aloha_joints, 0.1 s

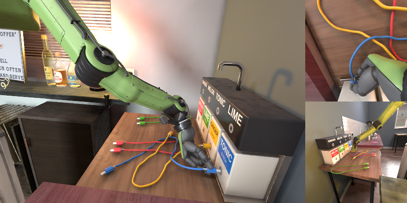R joints 3 41 51 -60 -77, 268 -690 49, -26 -94 -20, 13 17 -98, 4, tips 18 33 124, 16 60 125, 7 44 63, -10 43 56. Torso joints 894. Base. Camera -147 -754 393, 78 53 -34, 58 -82 5
[0.051, 0.721, 0.883, -1.054, -1.340, 0.04, 0.018, 0.033, 0.124, 0.016, 0.060, 0.125, 0.007, 0.044, 0.063, -0.010, 0.043, 0.056, 0.894, 0.000, 0.000, 0.000]

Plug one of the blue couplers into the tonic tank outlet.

[0.069, 0.722, 0.858, -1.041, -1.352, 0.00, 0.019, 0.061, 0.112, 0.021, 0.032, 0.112, 0.007, 0.044, 0.063, -0.010, 0.043, 0.056, 0.894, 0.000, 0.000, 0.000]
